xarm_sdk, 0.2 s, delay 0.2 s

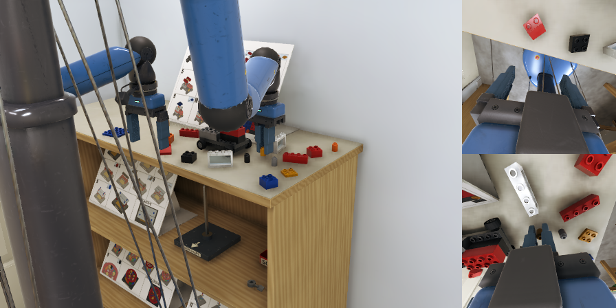R 464 -44 30, 0 0 -100, 0 -100 0, 14. L 254 169 66, 0 0 -100, 9 -100 0, 94. Base. Camera -445 -738 458, 69 62 -36, 66 -75 -3
right.set_servo_cartesian([464.4, -44.2, 29.7, 179.9, 0.0, 0.0])
right.set_gripper_position(129)
left.set_servo_cartesian([253.7, 169.4, 65.7, 180.0, 0.0, 5.1])
left.set_gripper_position(850)
base.move(0.0, 0.0, 0.0)

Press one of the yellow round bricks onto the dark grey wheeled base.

right.set_servo_cartesian([472.5, -16.2, 98.8, 180.0, -0.1, 0.5])
right.set_gripper_position(0)
left.set_servo_cartesian([253.6, 169.3, 65.8, 180.0, 0.0, 5.1])
base.move(0.1, -0.2, 0.0)
